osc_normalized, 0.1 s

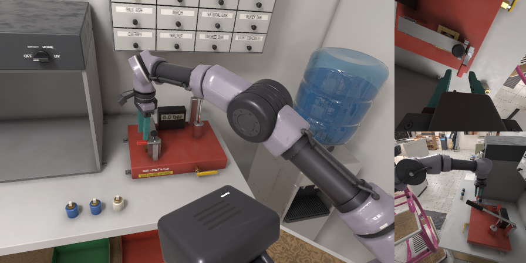R 346 688 187, -1 4 -100, -47 -88 -3, 36. Camera -232 205 746, 73 35 -58, 50 -86 11

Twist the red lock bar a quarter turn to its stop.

[-0.010, 0.004, -0.054, 0.001, 0.020, -0.124, 0.10]
